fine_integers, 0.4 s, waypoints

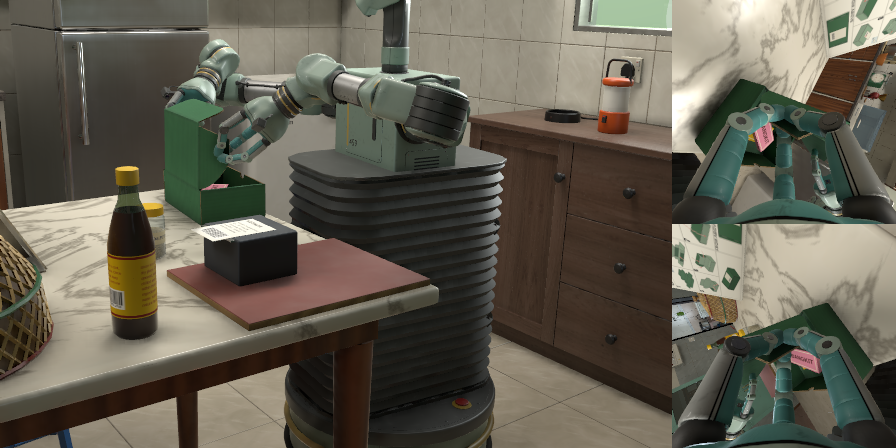R 507 -138 149, 63 46 -63, -73 7 -68, 0, tips 0 -7 146, 6 2 145, -8 5 146. L 503 132 150, 64 -44 -63, 73 9 68, 0, tips 0 7 145, 6 -2 146, -8 -5 146. Base. Camera 1073 1586 453, -48 -84 -27, -87 49 2
50720,-13827,14903,-16906,15018,-2294,0,0,-704,14586,620,209,14531,-815,452,14604,50343,13171,14977,16713,15267,2432,0,0,715,14549,607,-242,14564,-811,-464,14635,0,0,0

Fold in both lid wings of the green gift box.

49596,-10382,14739,-14149,17354,-4064,753,0,784,13694,-1226,-660,13221,1141,-663,13224,49401,9677,14725,13882,17506,4256,742,0,-743,13676,-1232,722,13255,1252,746,13257,56,40,4
